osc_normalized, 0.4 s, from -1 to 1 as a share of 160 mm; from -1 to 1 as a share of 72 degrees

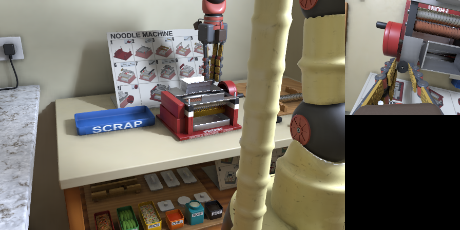R 615 -46 135, -1 0 -100, -31 95 0, 26. Camera -359 430 432, 87 -30 -38, -32 -95 0

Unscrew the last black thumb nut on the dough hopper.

[0.000, 0.001, -0.004, 0.007, -0.002, 0.571, 0.68]
